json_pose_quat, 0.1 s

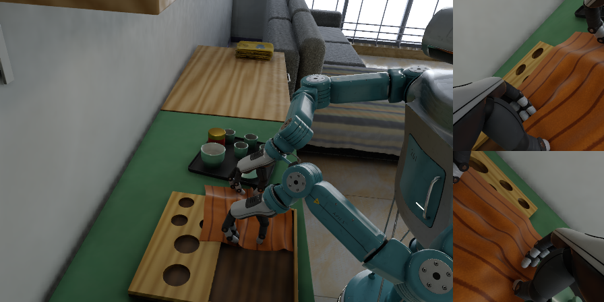R 630 -17 14, 0 0 -100, 99 -14 0, 30, tips 15 25 123, 21 62 123, 4 78 124. L 656 176 27, 1 0 -100, -99 17 -1, 40, tips 15 -10 125, 21 -65 126, 4 -65 125. Base. Camera 752 818 659, -5 -85 -52, -100 3 6
{"right": {"position": [0.630, -0.017, 0.014], "rotation": [0.002, 0.754, 0.657, -0.001], "gripper": 0.030, "thumb": [0.015, 0.025, 0.123], "index": [0.021, 0.062, 0.123], "middle": [0.004, 0.078, 0.124]}, "left": {"position": [0.656, 0.176, 0.027], "rotation": [0.002, -0.644, 0.765, -0.002], "gripper": 0.040, "thumb": [0.015, -0.010, 0.125], "index": [0.021, -0.065, 0.126], "middle": [0.004, -0.065, 0.125]}, "base": [0.000, 0.000, 0.000]}

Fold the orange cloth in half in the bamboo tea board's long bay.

{"right": {"position": [0.631, -0.018, 0.011], "rotation": [0.003, 0.754, 0.657, 0.000], "gripper": 0.000, "thumb": [0.018, 0.050, 0.115], "index": [0.020, 0.047, 0.118], "middle": [0.004, 0.065, 0.122]}, "left": {"position": [0.655, 0.176, 0.022], "rotation": [0.000, -0.645, 0.764, 0.001], "gripper": 0.035, "thumb": [0.016, -0.010, 0.125], "index": [0.021, -0.059, 0.126], "middle": [0.004, -0.060, 0.125]}}
